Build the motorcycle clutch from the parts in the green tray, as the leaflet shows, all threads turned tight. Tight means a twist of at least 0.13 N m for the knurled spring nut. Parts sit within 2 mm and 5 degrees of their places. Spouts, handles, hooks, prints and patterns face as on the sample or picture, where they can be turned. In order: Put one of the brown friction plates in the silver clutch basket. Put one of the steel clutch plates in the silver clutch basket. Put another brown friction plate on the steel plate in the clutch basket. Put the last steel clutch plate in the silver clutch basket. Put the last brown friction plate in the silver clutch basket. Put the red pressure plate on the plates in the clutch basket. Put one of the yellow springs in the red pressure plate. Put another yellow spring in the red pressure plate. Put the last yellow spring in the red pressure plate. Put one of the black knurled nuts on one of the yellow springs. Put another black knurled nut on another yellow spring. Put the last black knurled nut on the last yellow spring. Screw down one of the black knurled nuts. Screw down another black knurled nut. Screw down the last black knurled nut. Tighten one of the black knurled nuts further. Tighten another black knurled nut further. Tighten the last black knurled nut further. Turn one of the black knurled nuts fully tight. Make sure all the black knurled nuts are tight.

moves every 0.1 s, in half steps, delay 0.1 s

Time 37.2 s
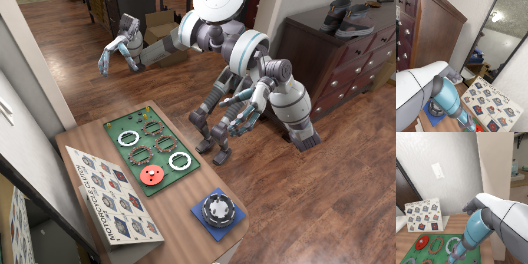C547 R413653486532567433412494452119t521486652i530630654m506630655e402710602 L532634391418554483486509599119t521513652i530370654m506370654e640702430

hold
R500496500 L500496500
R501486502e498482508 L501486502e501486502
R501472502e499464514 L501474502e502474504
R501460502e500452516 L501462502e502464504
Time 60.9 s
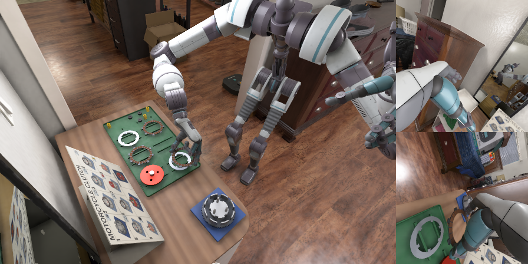C547 R496703396471583452585500448072t522495654i521619655m509555582e459664541 L595589345418554481482509598119t521513652i530370654m506370654e701658389

R562480413500492500500
R562482413499492501500
R562486413499492501500
R560490411500494500500
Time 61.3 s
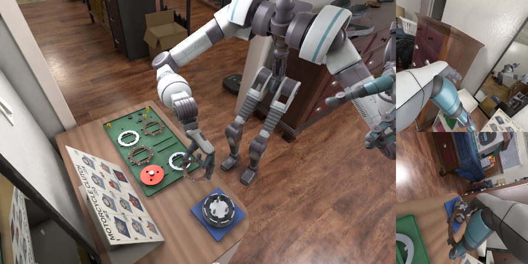C547 R509699377474583450588500452072t522495654i521619655m509555582e465666519 L595589345418554480482509598119t521513652i530370654m506370654e701657389

R560492411499494499500e534494404
R562500413499494499500
R560504414499494501500t499505501
R556510421499494501500
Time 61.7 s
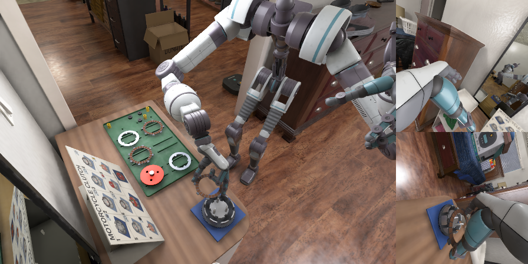C547 R522698357476583449590499457072t522495654i521619655m509555582e472666498 L595589345418554481482509598119t521513652i530370654m506370654e701658389

R540520445
R521530471
R505522491
hold
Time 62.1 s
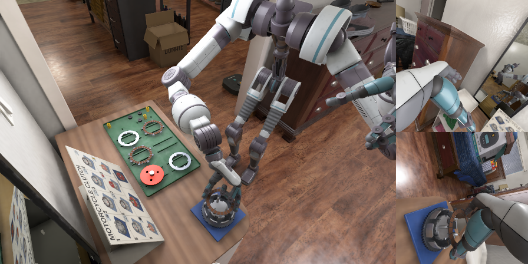C547 R531702345477583449591500459072t521495654i521619655m509555582e481666486 L595589345418554481483509598119t521513652i530370654m506370654e701658389

hold
hold
R503512500
R504524501
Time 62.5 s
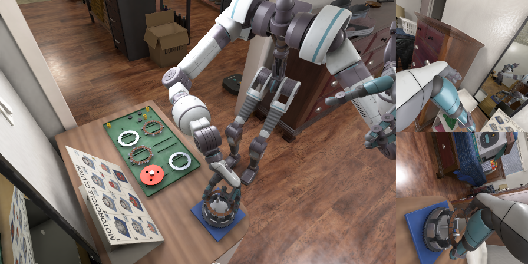C547 R531703345477582448591500459072t521495654i521619655m509555582e481667486 L595589345418554481483509598119t521513652i530370654m506370654e701658389

R503534503
R500534500
R500528500
R500518500
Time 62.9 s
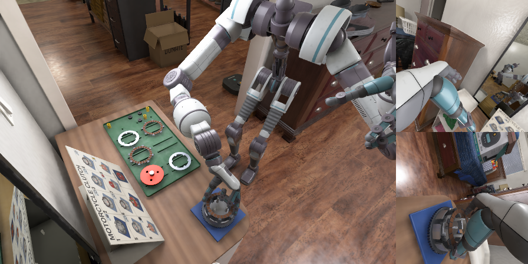C547 R531709345477582448591500459072t521495654i521619655m509555582e483669487 L595589345418554481483509598119t521513652i530370654m506370654e701658389

R500508500
hold
hold
Rt500504501i501496501
Rt500501500i500499500
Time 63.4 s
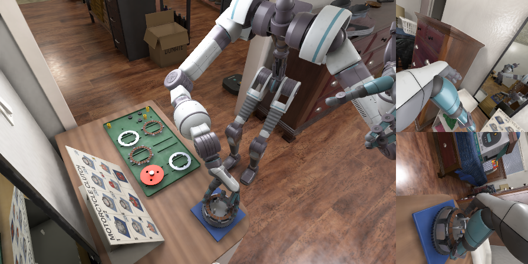C547 R531711345477582448591500459072t521495654i521619655m509555582e483670487 L595589345418554481483509598119t521513652i530370654m506370654e701658389

Rt500499500i500501500
hold
Rt500499500i500501500
Rt500498500i500504500m500499503
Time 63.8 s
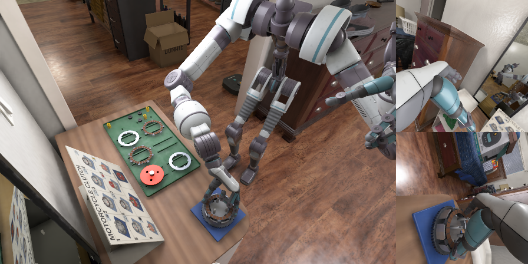C547 R531711345477582448591500459074t521494654i521620655m509555582e483670487 L595589345418554481483509598119t521513652i530370654m506370654e701658389

Rm500499506
Ri500503500m500500507
Ri500501500m500500507
Rt501499500m500500505
